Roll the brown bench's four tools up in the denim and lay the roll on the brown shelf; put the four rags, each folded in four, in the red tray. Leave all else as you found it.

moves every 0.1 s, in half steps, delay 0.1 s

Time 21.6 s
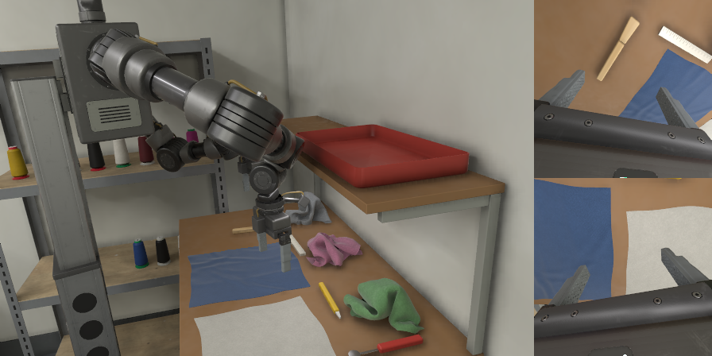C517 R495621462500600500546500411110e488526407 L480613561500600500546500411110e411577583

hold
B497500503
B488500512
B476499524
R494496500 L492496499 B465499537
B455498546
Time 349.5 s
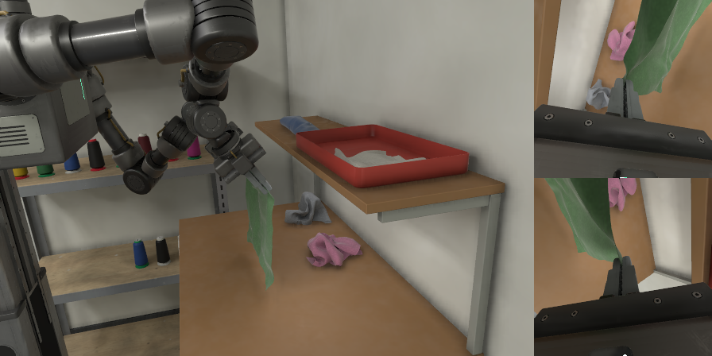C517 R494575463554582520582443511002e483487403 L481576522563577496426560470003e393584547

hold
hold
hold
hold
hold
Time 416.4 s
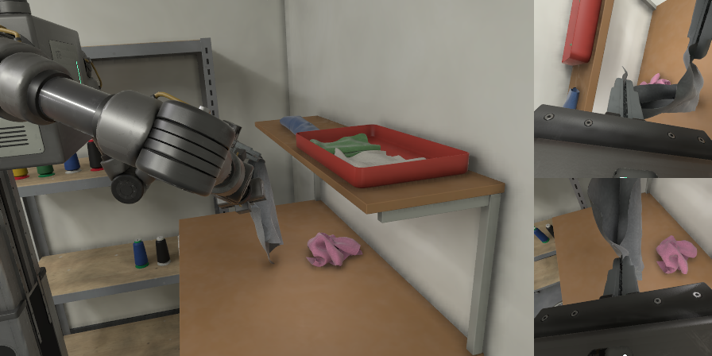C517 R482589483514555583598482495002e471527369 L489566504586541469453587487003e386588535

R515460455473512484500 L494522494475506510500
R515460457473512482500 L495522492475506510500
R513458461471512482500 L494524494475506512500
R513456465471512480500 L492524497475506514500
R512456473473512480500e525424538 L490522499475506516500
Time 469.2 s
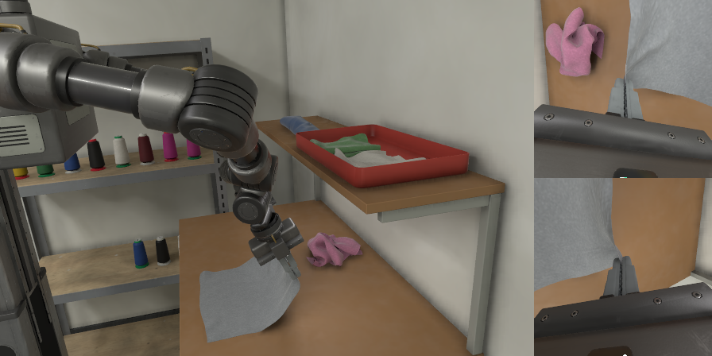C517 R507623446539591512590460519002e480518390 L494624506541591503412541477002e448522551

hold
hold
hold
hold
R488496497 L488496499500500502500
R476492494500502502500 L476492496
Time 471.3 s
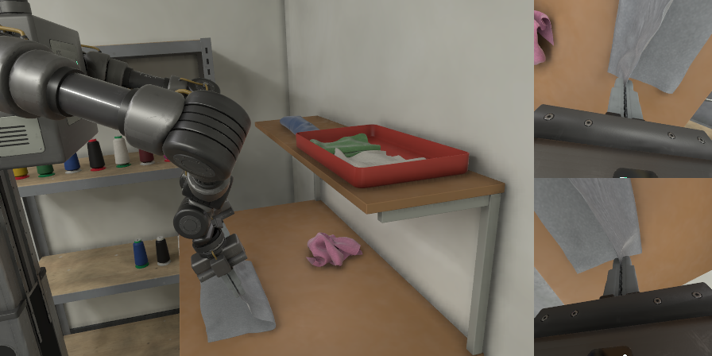C517 R474628437534593510592464518002e475527382 L462628498534594503409534478002e447528548

R469538492 L469540492502500502500
R471540492 L471540492502502502500
R471542492498500498500e477544490 L473542492504502500500e490530477
R475542492e473546484 L475542492
R477542492e475542488 L478542494e481540488
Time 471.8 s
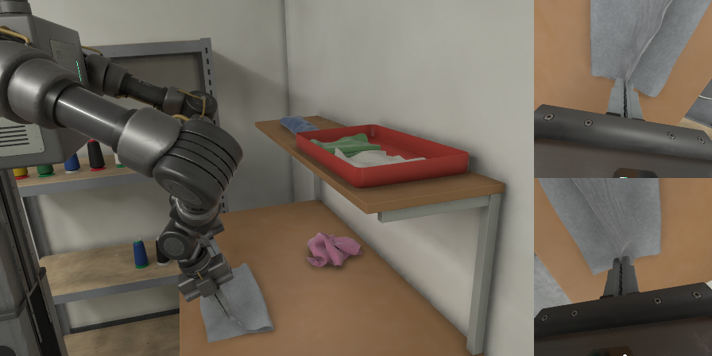C517 R467637435534593509592464519002e471537381 L455637496533594505408534479002e444537542

R484534497500500500500 L482534495502500500500e478542498
R490524499 L490526499e482532503
R496512502 Le490516501
L498504502
L500500500500500500500
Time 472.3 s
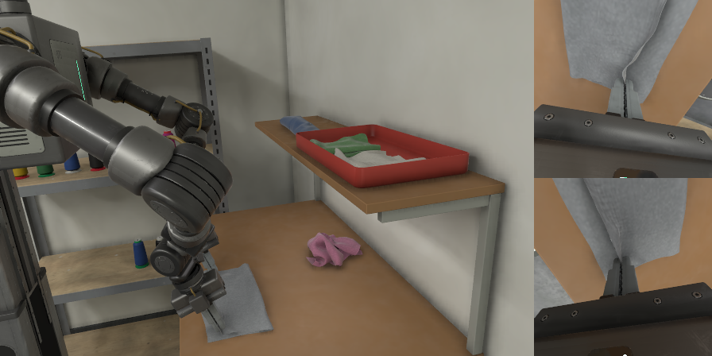C517 R462646434535593508591464519002e467544380 L451646494534594507408534480002e440545541

hold
R498500498 L498500500
R492500497498498502500 L492500499500498502500
R486500497498498504513 L488500499500498506513
R486502499495500514500 L486502497499500514500
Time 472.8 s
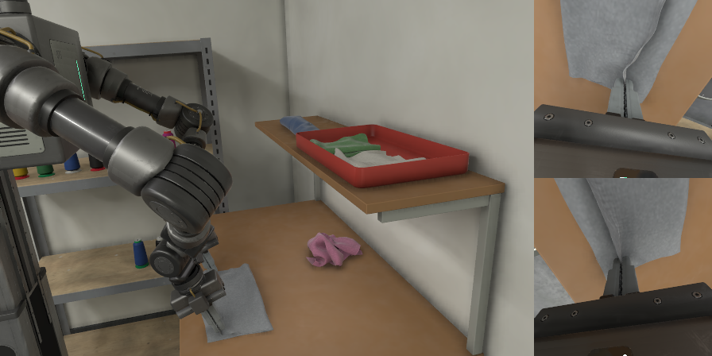C517 R462646434534594508591465520002e467544380 L450646494533594507408534480002e440545541

R488504497494500524529 L488504495496500520529
R486504497494500530500 L486504495494500526500
R482502497492500531516 L482502497494500530514
R476500496492500529500 L476500496494500530500
R472498494494500524500 L472500494494500524500
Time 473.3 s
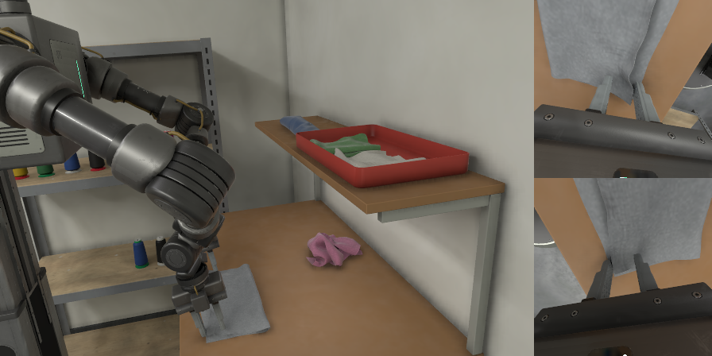C517 R458647433515599503596484521034e469542382 L446647493515599504404515479033e440545543

R468500494497500516500 L470500494497500516500
R468500494497500512500 L469500492497500512500
R470496494 L470496494499500508500
R476490494500500504500 L474492496500500504500
R480486494 L480486496e504492500
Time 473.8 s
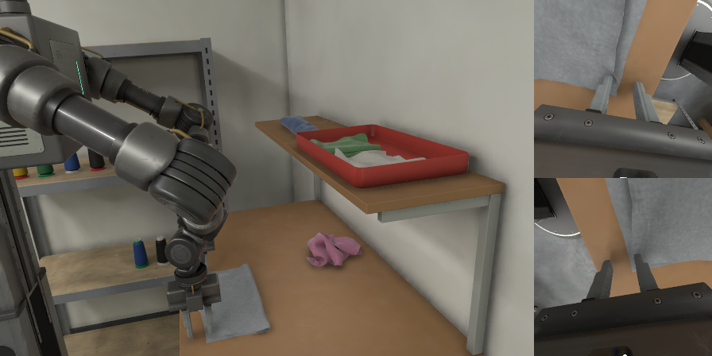C517 R451647431501600500598499522034e469542383 L440647492501600501402501478033e439545544

R486482495 L484482499e506488500
R488478495 L488476501
R490474493e510482499 L490474503
R494476496 L494476504
R500482496 L496484502
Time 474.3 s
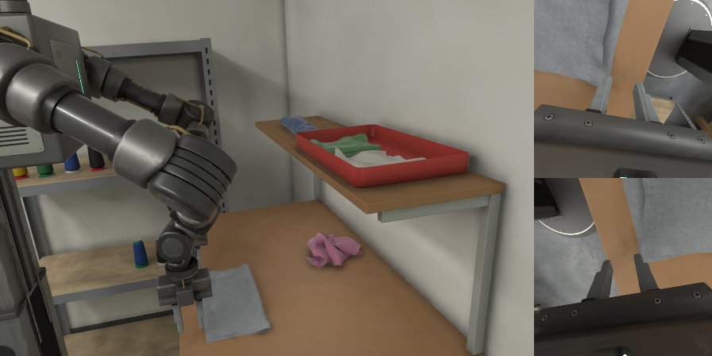C517 R446642430500600500598500522034e470540381 L435642491500600501402500478033e440543545

L500492502
R500496500 L500496500
hold
hold
R504498506500492500503 L502496506
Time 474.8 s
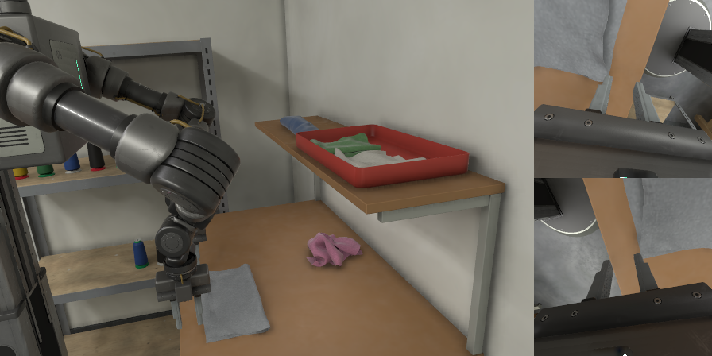C517 R446639429500600500598500522034e471538381 L434639492500600501402500478033e441542545

R507496513500484500506 L505492514500500498500
R510492521500476500500 L510488523500500496500
R514490527500468500504 L512486527500500494503
R516490529500464500500 L512486529500500494500
R514492529498466500503 L512486529500500494500
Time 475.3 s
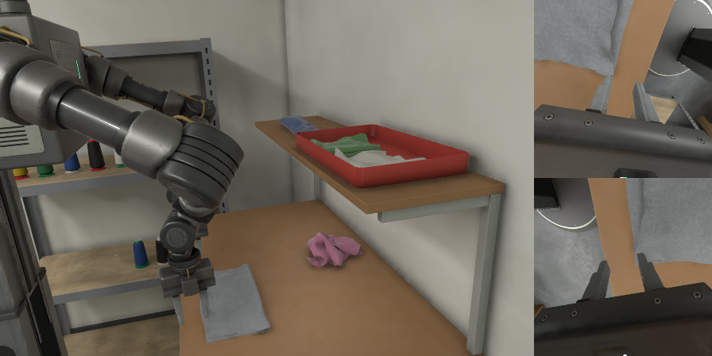C517 R448638433500600500593500537043e472537385 L436637496502600501402502478033e441540549

R514494529500466500500 L514486527500500494500
R514494527500466500503 L514486527502500494500
R514496525500466500500 L514488525502500494500
R514498527500466500503 L514488525502500494500
R512500527500466500500e507490535 L514490523500500494500
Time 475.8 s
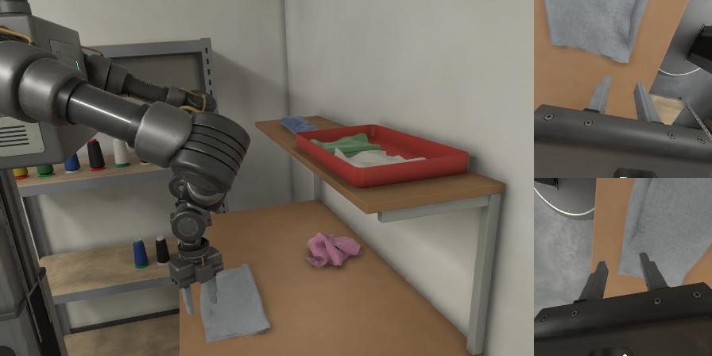C517 R452636440500600500579500562049e475534393 L439634502507600502403507478036e441536556

R512500527500466500500e507488535 L514490523500500496503
R510500527500466500500 L514492523500500496500
R512502527500466500504 L515492519500500494500
R510502527500466500500 L515492519502500494500
R510502527500466500500 L517490519502500494500
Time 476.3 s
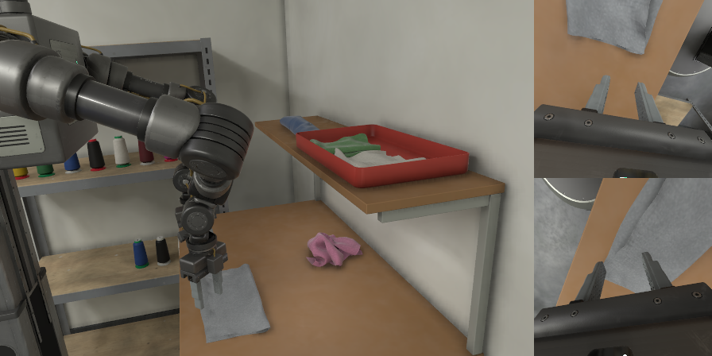C517 R455636448500600500553500585056e476532401 L443631509512599502403513479039e441533561

R510502527500466500500 L518492521502500494500e501486514
R512504527500466500504 L518492521500500494500e501484516
R512504527500466500500 L520492522500500494500
R512504527500466500500 L520492522500500494500
R516504527500464500500 L522492522503500492500
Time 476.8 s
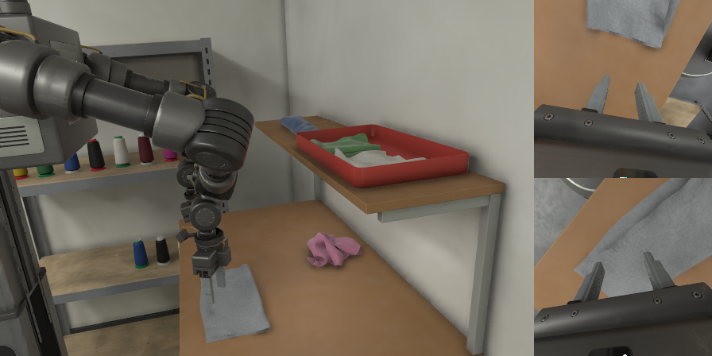C517 R458637455500600499524501597060e477531410 L448629514518598504404518479039e441530565

R518506529500464500500 L524490526503500490500
R520510530502464500500 L528490526503500490500
R520516530502464500503 L532490527503500488500
R516522523500468498500e490516519 L538490527503500486500
R511528519500476498500e487524517 L540490527503500486500
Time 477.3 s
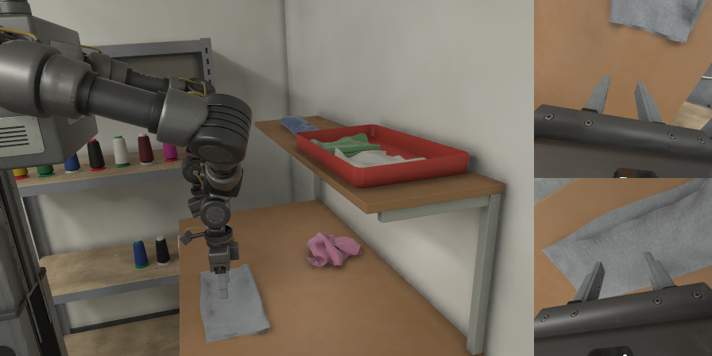C517 R463640462500600500491500600061e476530417 L455626521526596506406527479039e440527570

R505530512500486500500e487524513 L536492523503500488500
R504526506500492500500 L529494516503500490500
R500516502 L517498507
hold
R500500500
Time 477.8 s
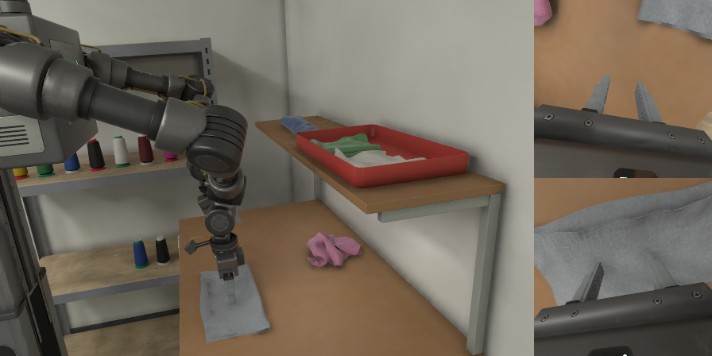C517 R464646465500600499478501598063e474535421 L464625526535593508409536480039e438525573

hold
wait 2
R500502500
R500506500
R500508500
R502510500
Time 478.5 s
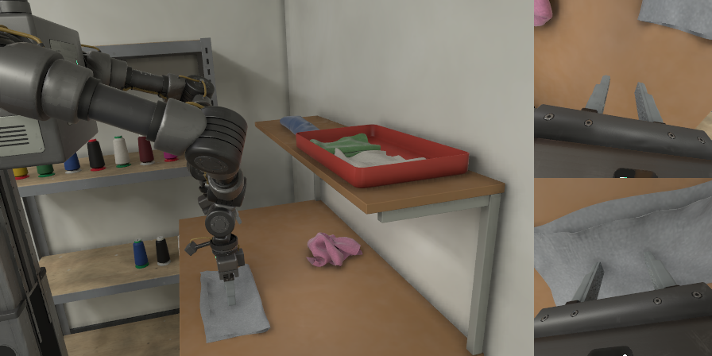C517 R465647465500600500479500598063e473535421 L464625526535593508409536480039e438526573

R502510500
R500510500502500500500
R500508500
R500500500500500500497
hold
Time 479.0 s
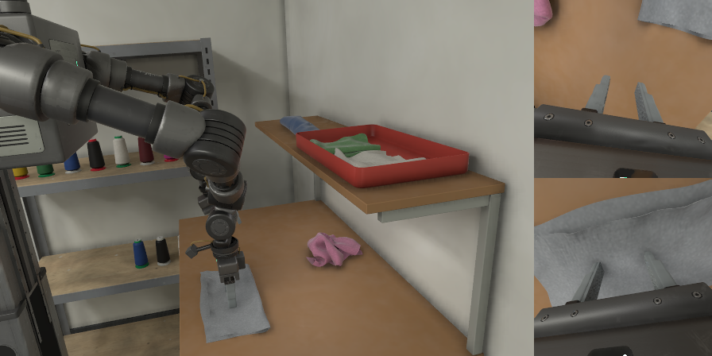C517 R465649465500600500479500598063e473537421 L463625526535593508409536480039e439525573

hold
hold
hold
hold
hold
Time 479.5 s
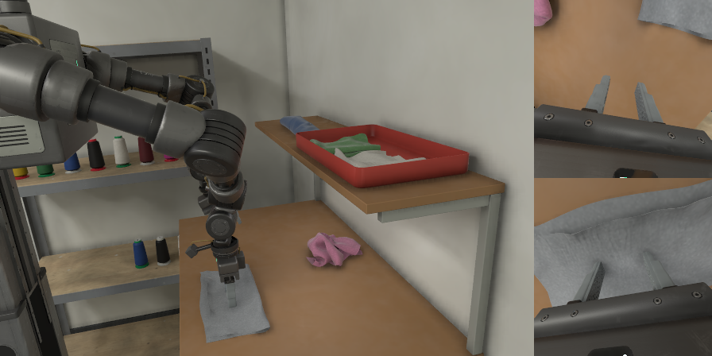C517 R465649465500600500479500598060e473537421 L463625526535593508409536480039e439526573

R500502500500500500503
R500504500
hold
R500504500500500500497
R500506500
R500506498500500500490
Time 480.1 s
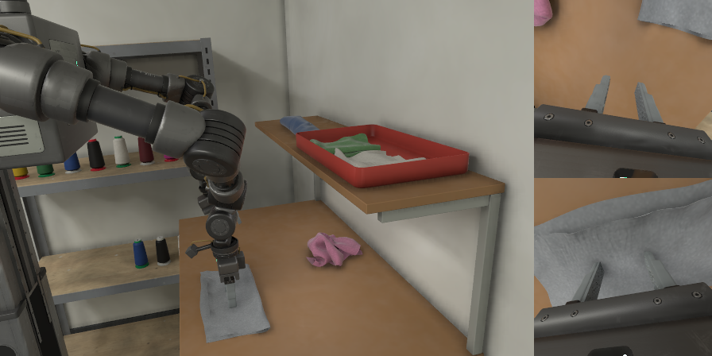C517 R465649465500600500479500598062e473537421 L463625526535593508409536480039e438525573

hold
R500506498500500500497
hold
R500504500500500500490
R500506500
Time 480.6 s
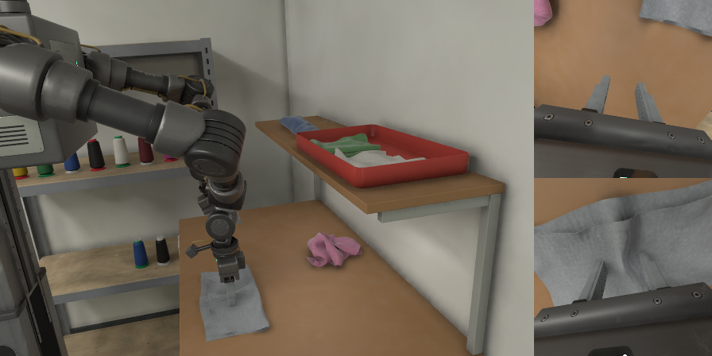C517 R465649465500600500479500598050e473537421 L463625526535593508409536480039e438526573

R500506500500500500490
hold
R500504500500500500490
hold
R500506498500500500497
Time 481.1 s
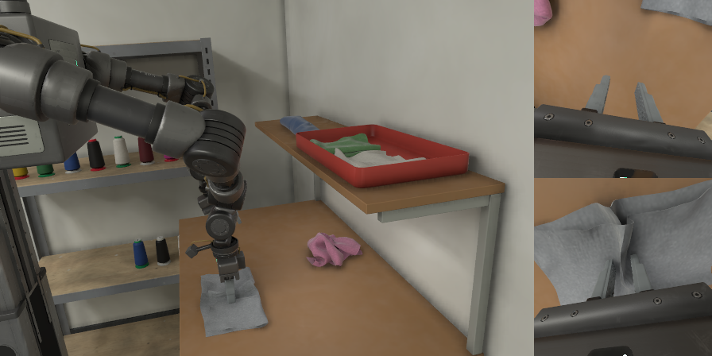C517 R465649465500600500479500598024e473537421 L463625526535593508409536480039e438526573

hold
R500506498500500500490
hold
R500506498500500500495
R500506498500500502495
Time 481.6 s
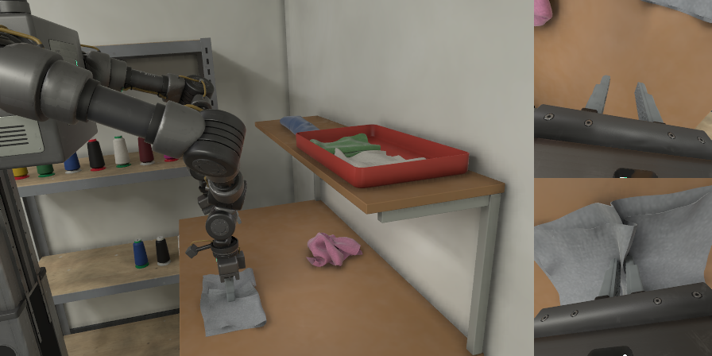C517 R465649465500600500479500598010e473537421 L463625526535593508409536480039e438525573

hold
R498506498
hold
R500506498498500500490
hold
hold
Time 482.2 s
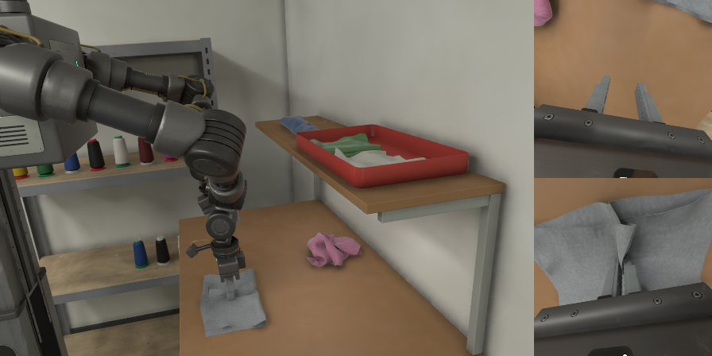C517 R465649466500600501479499598005e473537421 L463625526535593508409536480039e438526573

hold
hold
R498506498
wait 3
R500484498500500500500
R500466498
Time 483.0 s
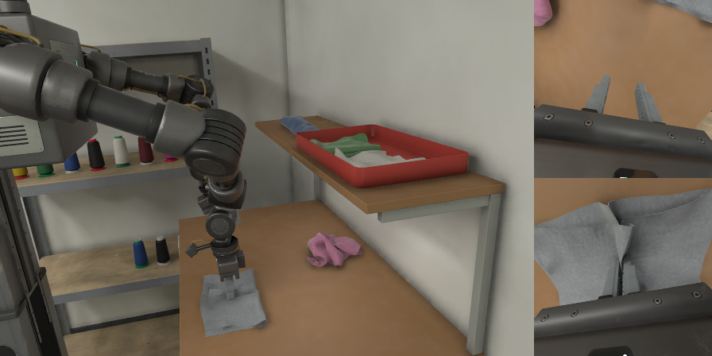C517 R465648465500600500479500598004e473537421 L463625526535593508409536480039e438526573

R502446496500502498500
R502430496500504496500
R502424498500506494500
R502428496500508494500
R502436494503512492500
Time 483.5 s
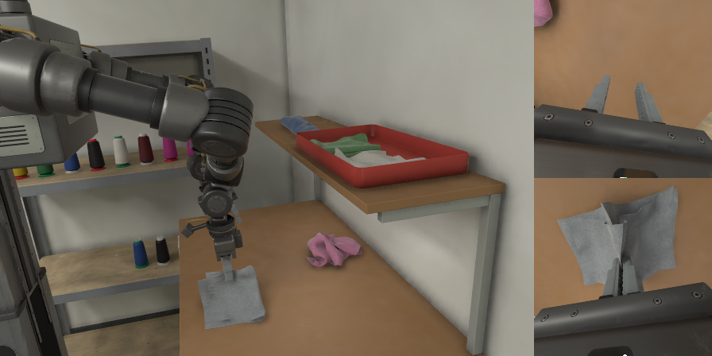C517 R465632465504600501482500598003e477527417 L464625526535593508409536480039e439525573

R505442492503518490500e513460489
R509446491505524490500e511462489
R511448489505530490500
R509450487507536490500
R509452485507538490500
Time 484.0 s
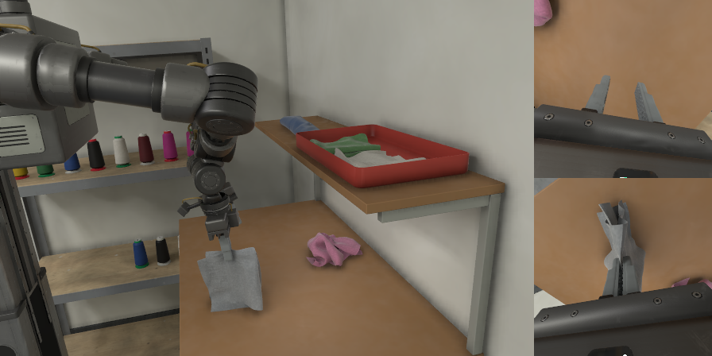C517 R467617462513599503502497600003e481517413 L464625526535593508409536480039e438526573

R511450487509536491500
R511450487509534493500
R511452487508534495500
R511452487506532496500
R513454487506532496500e505458492
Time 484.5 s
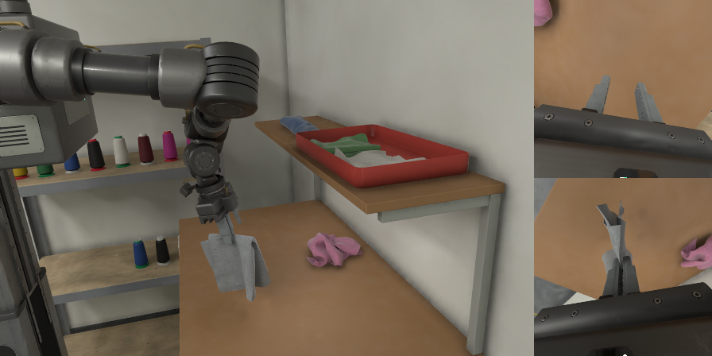C517 R470604459521598505533488594003e482509409 L464625526535593508409536480039e438526573

R515454487508532497500e503450492
R517456487508532499500e503440492
R517456487508532499500e503446490
R519454487510532499500
R519456487510532499500
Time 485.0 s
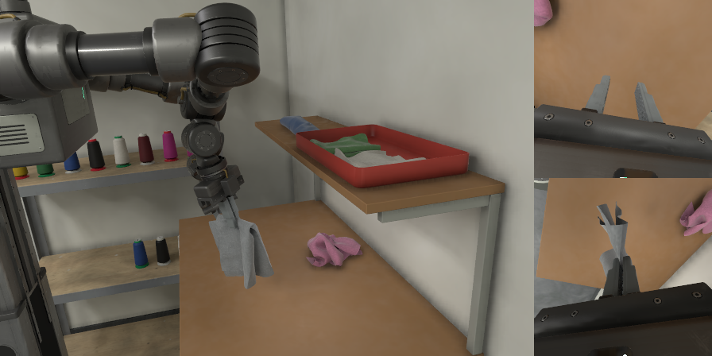C517 R474592455525597506558480579003e483496406 L464625526535593508409536480039e438525573

R521452486508532497500
R521450486508530497500
R523448486510528497500e491438481
R523446488510526497500e489432481
R523442486508526497500e488438479
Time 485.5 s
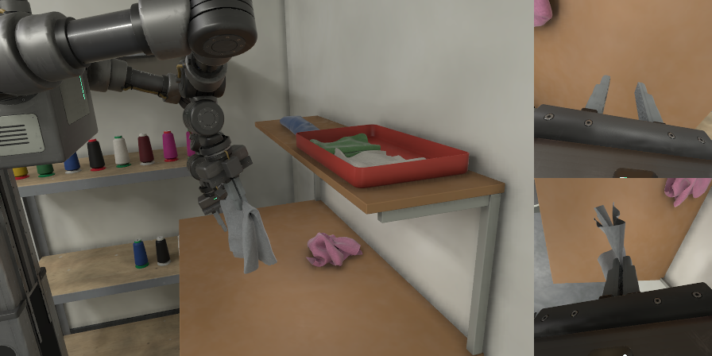C517 R480579452529595507576472558003e482485400 L464625526535593508409536480039e438525573

R523438484508526495500
R527436482511524493500
R529432482511522493500
R529430482511522493500
R531426482511522491500
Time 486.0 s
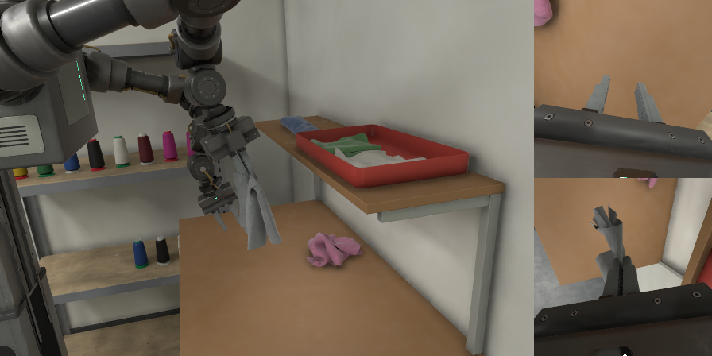C517 R487563447536593509585464538003e479471392 L464625526535593508409536480039e439526573

R533424483511520489500e473442466
R531426482511518491500e464428471
R525438486509514493500
R519456491506510494500
R510478495
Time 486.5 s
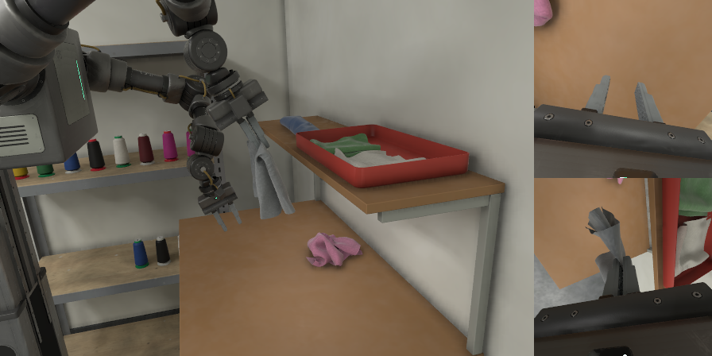C517 R494546444544589511587455522003e471456383 L464625526535593508409536480039e438525573

R504492498500502498500
R502500500
hold
hold
hold
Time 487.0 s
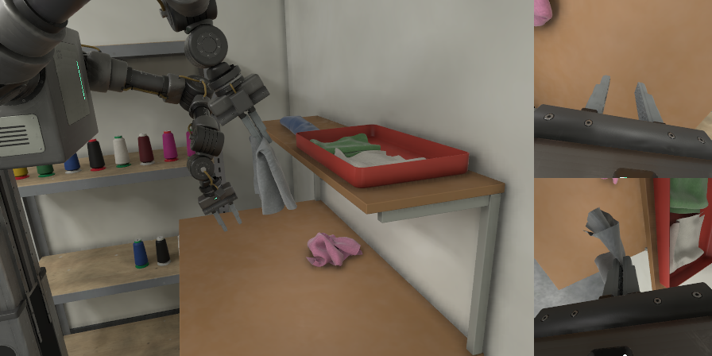C517 R495543443546588510586453519003e470455382 L464625526535593508409536480039e438526573

hold
hold
hold
hold
hold
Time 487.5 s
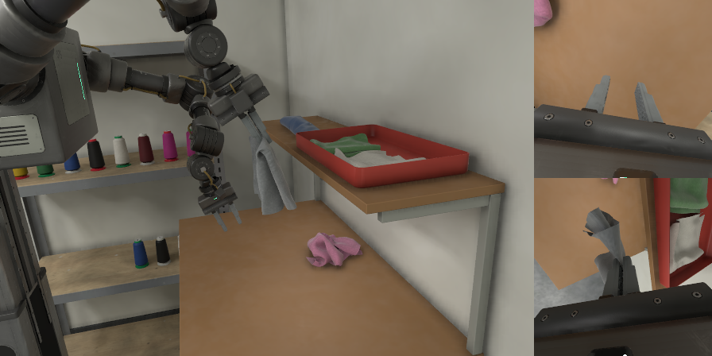C517 R495543443546588510586453519003e470455382 L464625526535593508409536480039e438526573

hold
hold
hold
hold
hold
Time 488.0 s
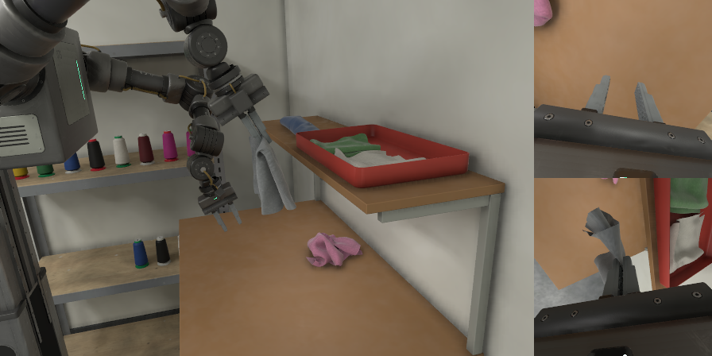C517 R495543443546588510586453519003e470455382 L464625526535593508409536480039e438526573

hold
hold
hold
hold
hold
R502478498502500498500
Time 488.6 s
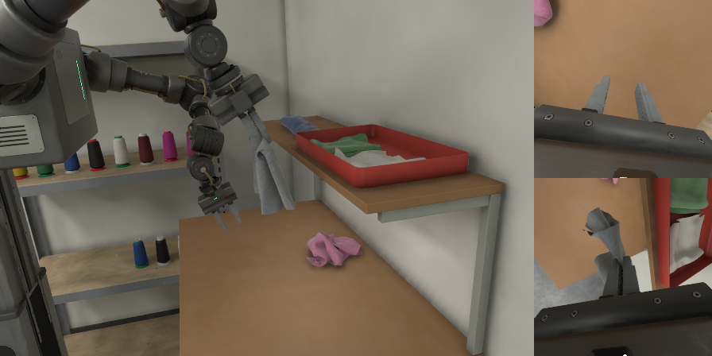C517 R495543443546588510586453519003e470455382 L464625526535593508409536480039e438526573

R504454496502500494500
R510430495501502492500
R516418495501502490500e467454485
R522416496501502490500e467456481
R528422496503500490500e467462481
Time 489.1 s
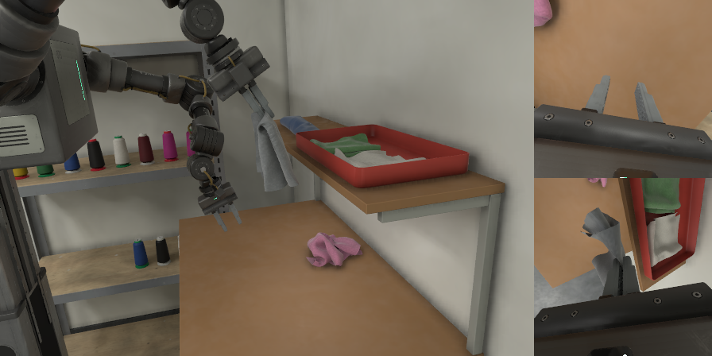C517 R498528442551585511583448518003e465448379 L464625526535593508409536480039e438526573

R532432496503500492500e467460487
R536442497501500492500e469464492
R538456497501500492500e482480495
R540464497503500492500
R548474496503500492500
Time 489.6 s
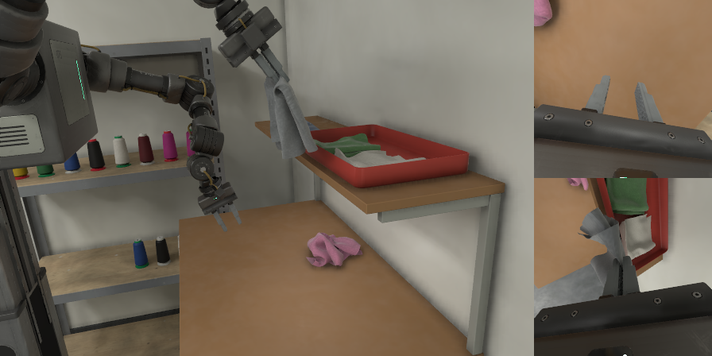C517 R507513441557582512580442518003e458439376 L464625526535593508409536480039e438526573

R556480496
R566484497500500494500
R572484500500502494500
R576486502500502494500
R580488502502500494500
